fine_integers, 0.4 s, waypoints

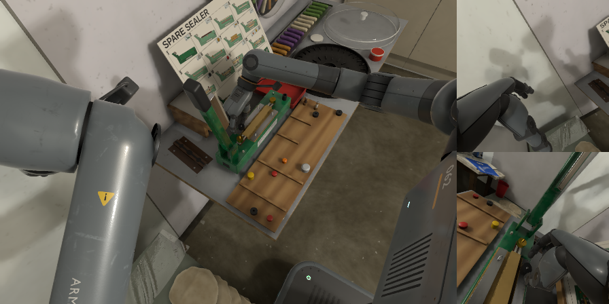R 596 -279 934, 0 5 -100, 25 97 5, 17, tips 13 22 123, 25 68 125, 6 43 75, -13 40 66. L 585 167 1311, 0 0 -100, -100 0 0, 96, tips 17 13 122, 29 -106 123, 6 -107 125, -18 -107 121. Base. Camera 265 214 1660, 34 -44 -83, -85 -53 -7
59561,-27937,93398,-3868,-31053,-789,1723,1302,2210,12335,2545,6821,12481,560,4345,7479,-1309,3999,6615,58540,16726,131060,22220,-22186,11,9600,1694,1267,12195,2906,-10599,12348,560,-10691,12459,-1799,-10701,12100,0,0,0

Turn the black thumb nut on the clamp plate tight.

59816,-30049,93389,-3873,-31026,-840,1529,1710,2379,12340,2529,6751,12446,560,4346,7445,-1331,4007,6584,58307,16634,131194,22232,-22201,32,9600,1694,1267,12195,2906,-10599,12348,560,-10691,12459,-1799,-10701,12100,-7,0,-9
